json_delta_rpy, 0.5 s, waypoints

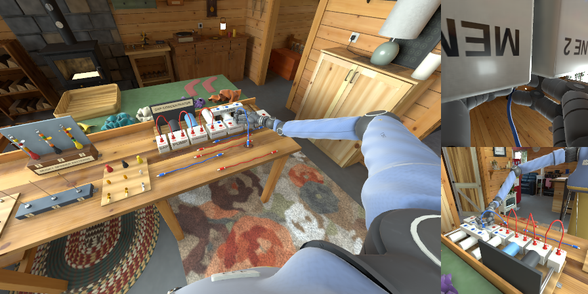R 1017 -385 107, 77 62 -14, -62 78 6, 1, tips 0 -14 160, 15 13 162, -15 7 159. Base. Head -16 46. Camera 113 -11 761, 68 -20 -71, -28 -96 0

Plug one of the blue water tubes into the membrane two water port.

{"arm": {"position": {"x": 0.0, "y": -0.8, "z": -8.3}, "rotation": {"roll": -0.2, "pitch": 0.9, "yaw": 0.0}, "grip": 0.00, "thumb": {"thumb_x": 0.0, "thumb_y": 22.8, "thumb_z": -17.1}, "index": {"index_x": 0.0, "index_y": -23.0, "index_z": -14.0}, "middle": {"middle_x": 0.0, "middle_y": -14.6, "middle_z": -9.2}}, "base": {"forward": -0.1, "left": -0.1, "turn_left": 0.0}}
